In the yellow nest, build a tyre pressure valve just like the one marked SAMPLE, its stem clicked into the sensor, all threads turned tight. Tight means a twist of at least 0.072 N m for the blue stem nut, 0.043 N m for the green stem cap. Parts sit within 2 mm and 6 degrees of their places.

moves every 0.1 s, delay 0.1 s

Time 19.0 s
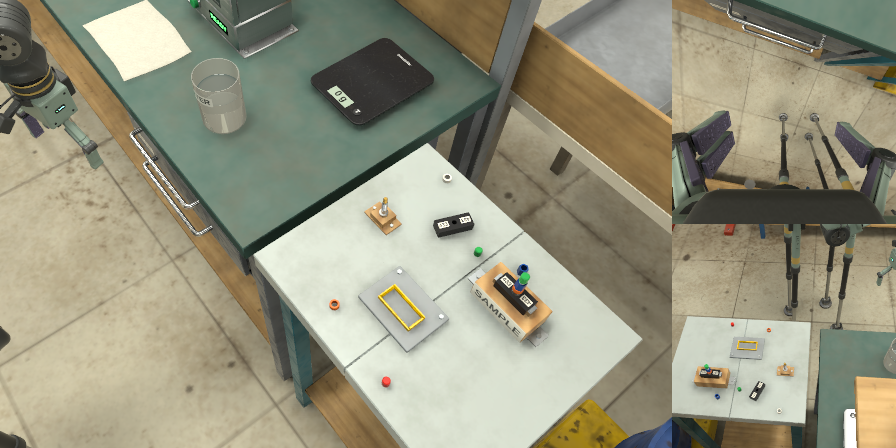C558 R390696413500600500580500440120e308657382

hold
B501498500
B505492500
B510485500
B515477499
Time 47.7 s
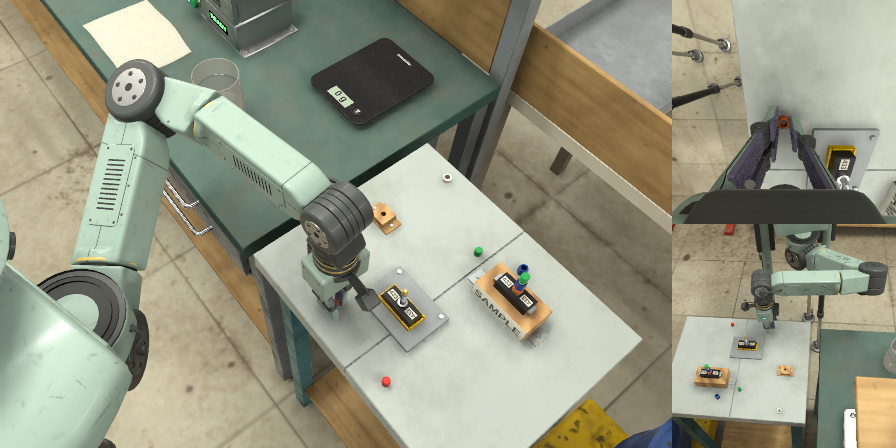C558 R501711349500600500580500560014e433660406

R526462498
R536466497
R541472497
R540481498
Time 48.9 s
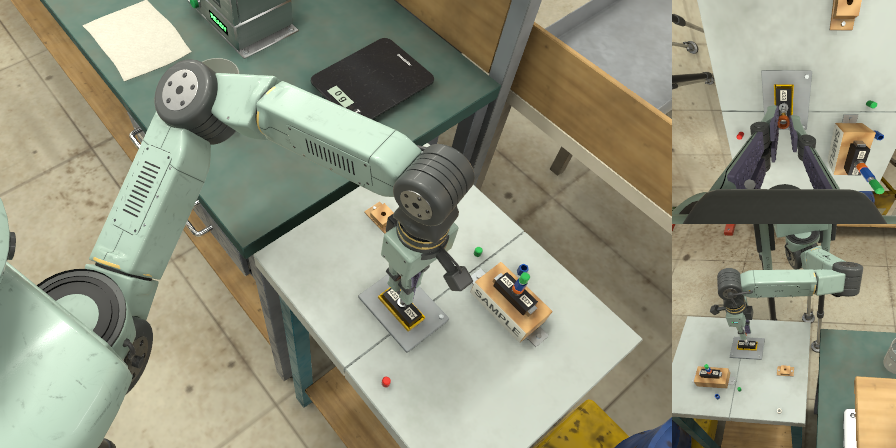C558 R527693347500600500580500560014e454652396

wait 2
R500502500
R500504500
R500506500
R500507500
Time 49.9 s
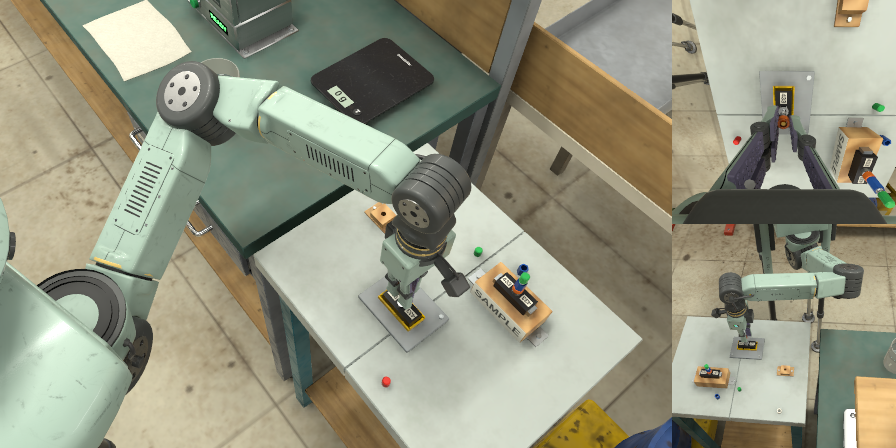C558 R527698347500600500580500560014e454654397

R500515500
R500515500
R500511500
R500506500
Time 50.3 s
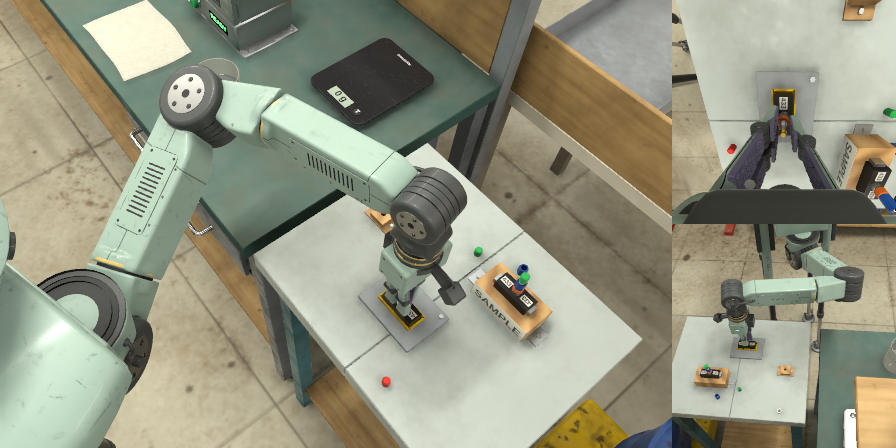C558 R527705347500600500580500560014e455656398

hold
R500501500
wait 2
R500500500500500500512
hold
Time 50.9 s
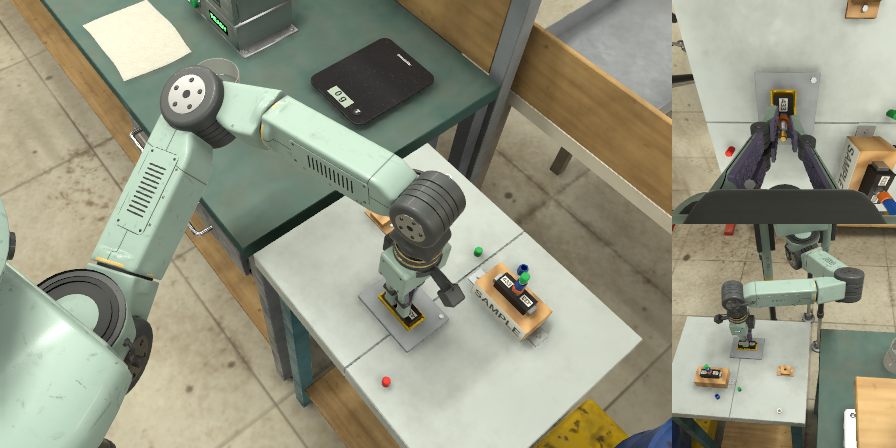C558 R527706347500600500580500560014e454657399

hold
hold
hold
hold
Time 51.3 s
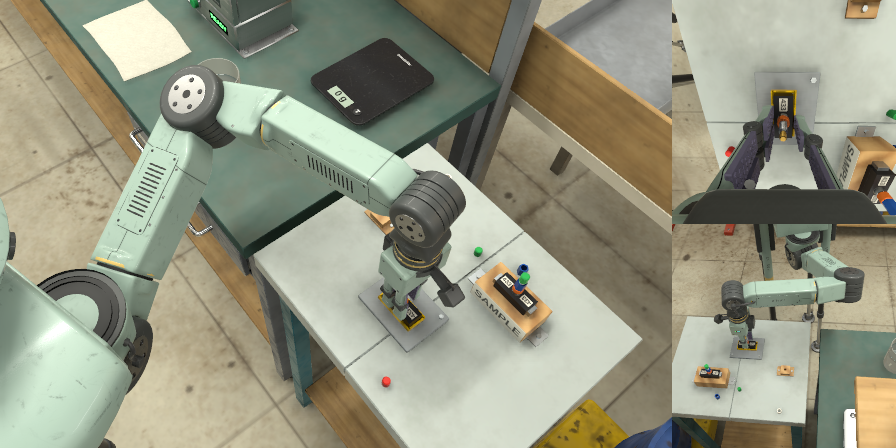C558 R527706347500600500580500560026e454657399

R500491500500500500504
R500480500
R500471500
R500467500500499500500
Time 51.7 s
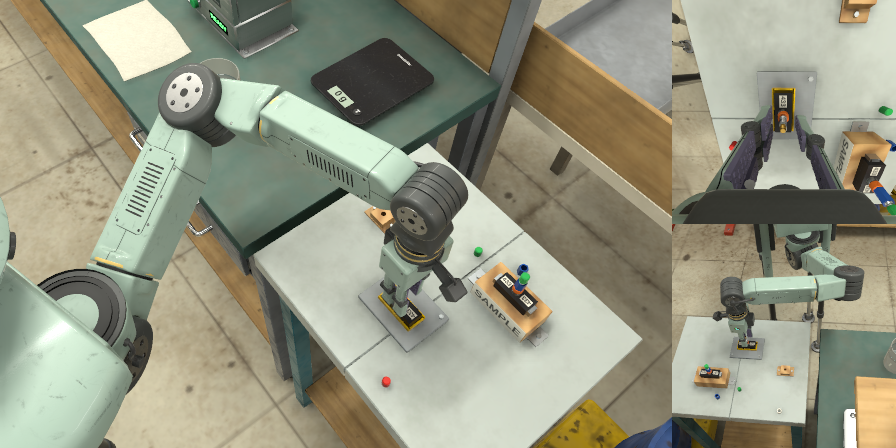C558 R527700347500600500580500560030e454655398

R505464501500492500500
R512464504500483500500
R525466509500475500500e518488484
R538472513500470500500e530497482
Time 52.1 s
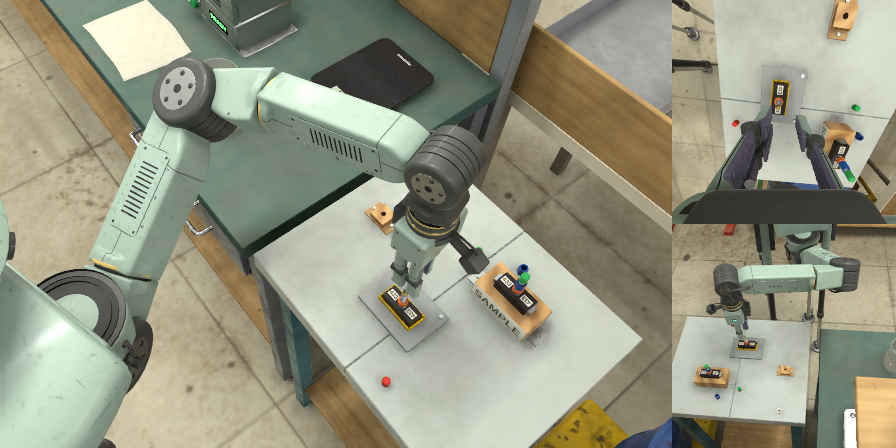C558 R531685348500600500569500573030e455648394

R547482516500467500500e535497478
R551491517500466500500
R552501518501466500500
R552510518501466499500
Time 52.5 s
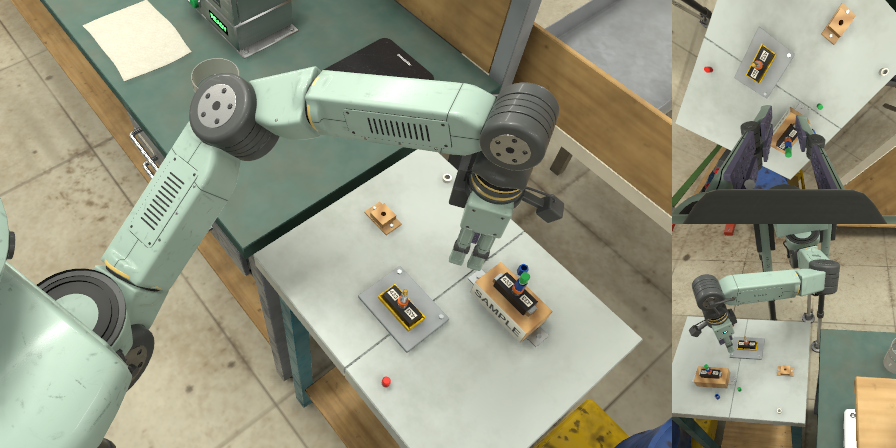C558 R551678354499600499527501596030e468646384

R550520518501466499500
R547528517501466499500
R540538514501466499500
R531543510502467499500
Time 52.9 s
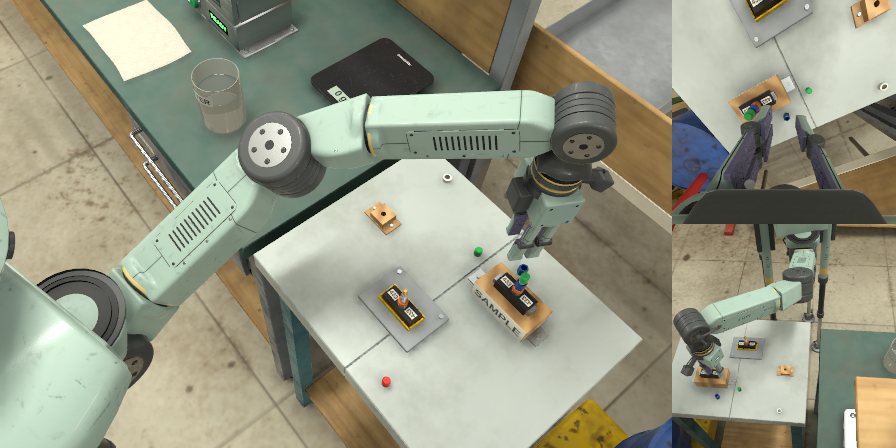C558 R571687361499600499479501598030e484651372

R521544507502471499500
R511538504501478499500
R505527502500487499500
R502515502
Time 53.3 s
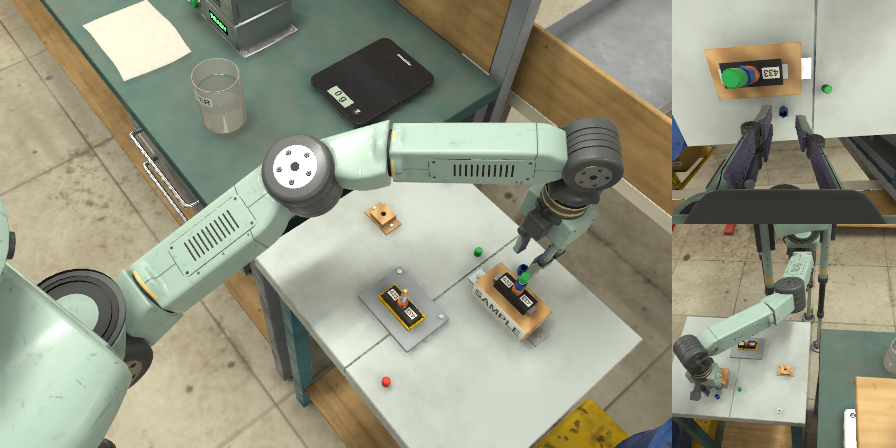C558 R578703363499600500444500583030e490659370

R500507501
hold
R500500500
hold
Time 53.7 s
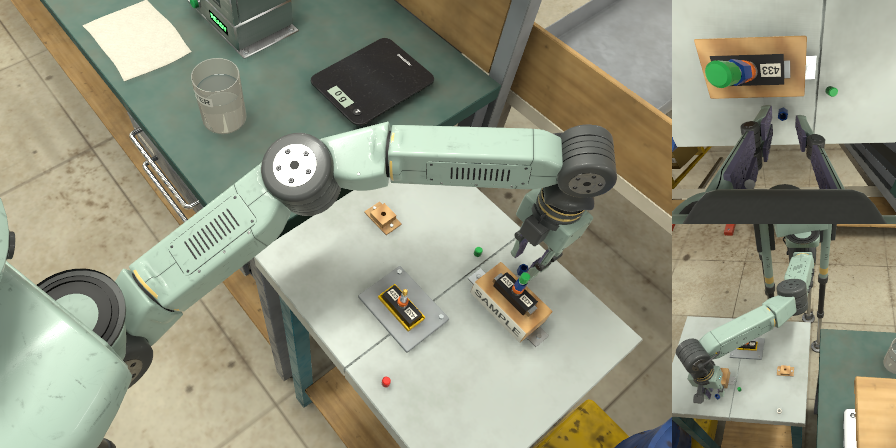C558 R578706364500600499442500582030e490661371

hold
hold
R501507499
R501514499
R501517499
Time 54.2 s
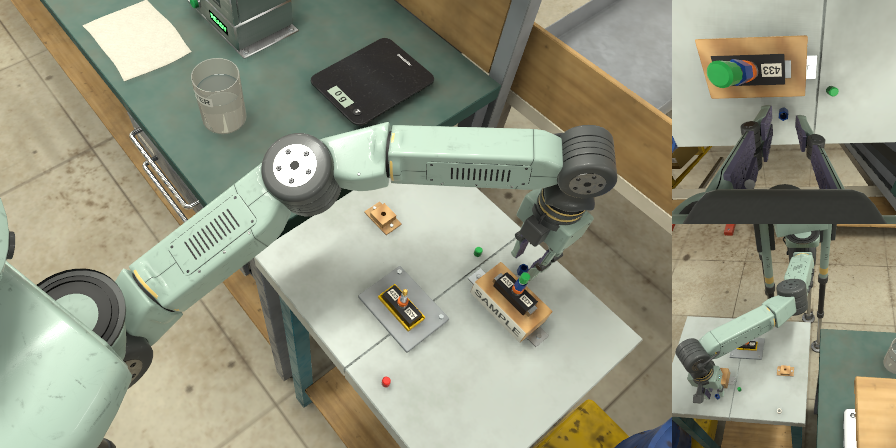C558 R579707363500600499443500582030e490661371

R500515500
R500510500
R500506500
hold
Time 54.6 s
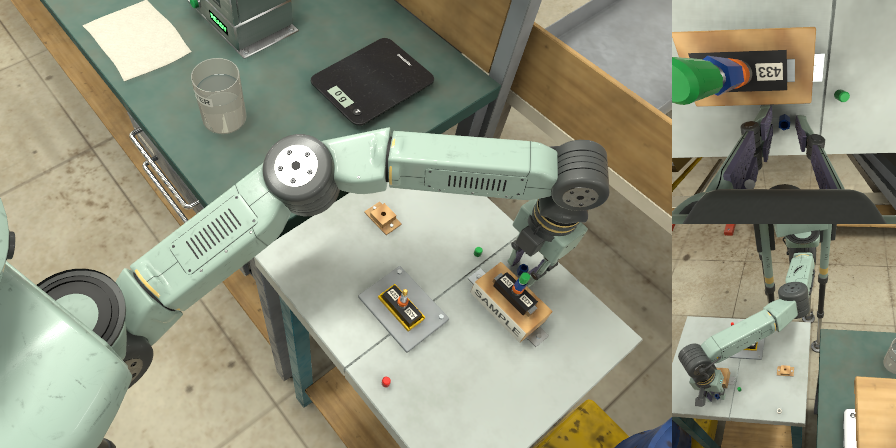C558 R579713363500600500443500582030e490664373

hold
hold
R500500500500500500470
hold
hold
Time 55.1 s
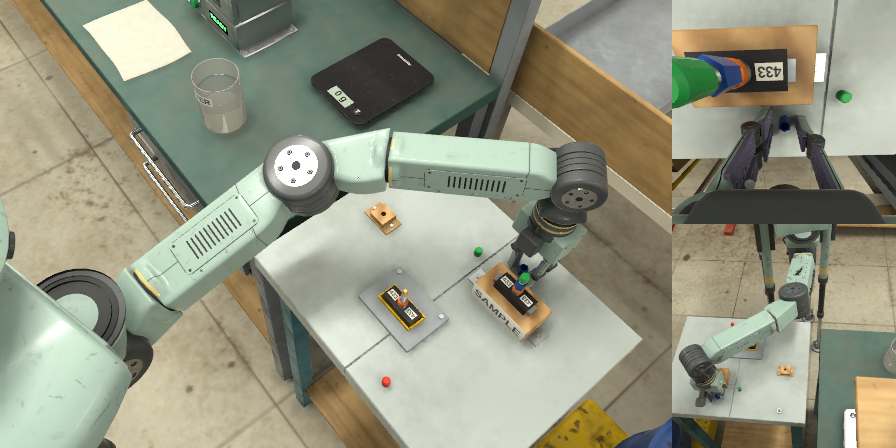C558 R579713363500600500443500582030e490664373

hold
hold
hold
hold
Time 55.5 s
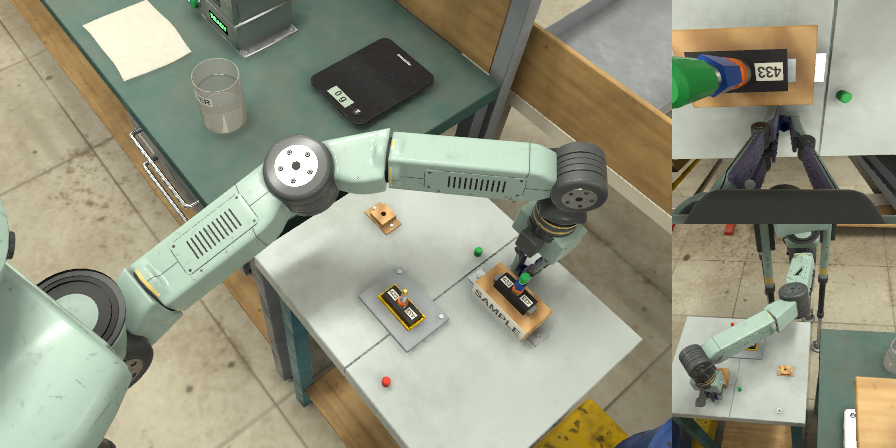C558 R579713363500600500443500582013e490664373

hold
hold
hold
R499488500501494500500
R496474499501486500500
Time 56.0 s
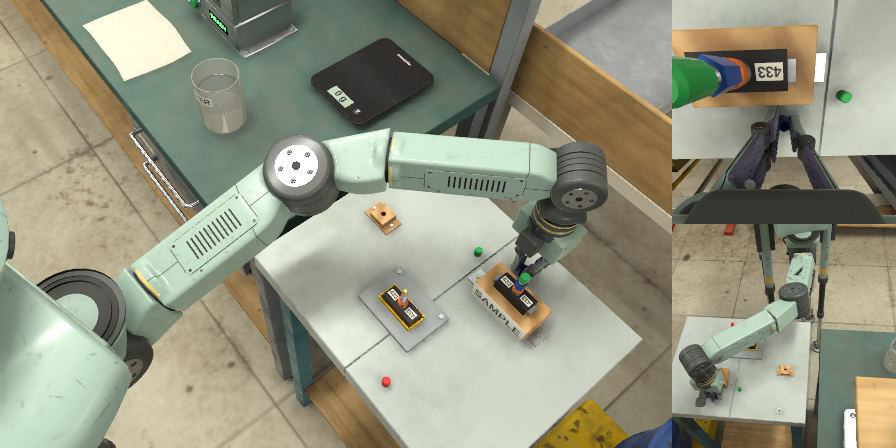C558 R579713363500600500442500582013e490664373

R489460495500479500500
R480456493500476500500
R470457491500475500500
R462462487500474501500e471476515
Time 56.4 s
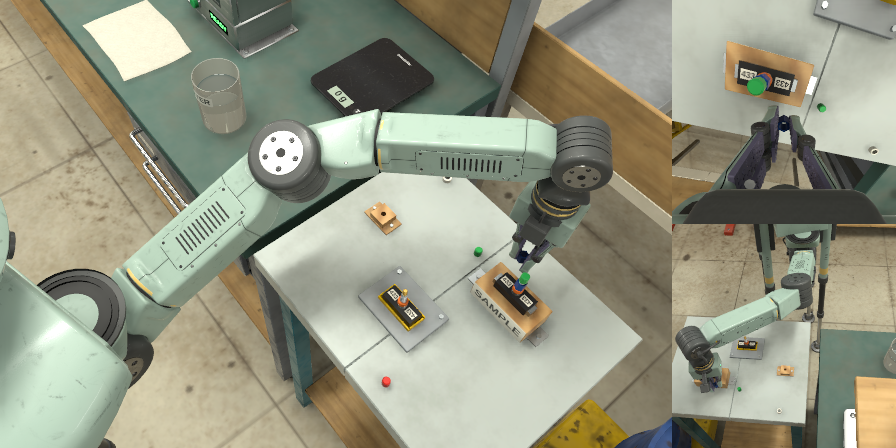C558 R573697361501600501420500560013e486656373

R456469485499473501500e469483520
R454476485499474501500e469492522
R450483483499473501500e468498525
R447489482499473501500e468499524
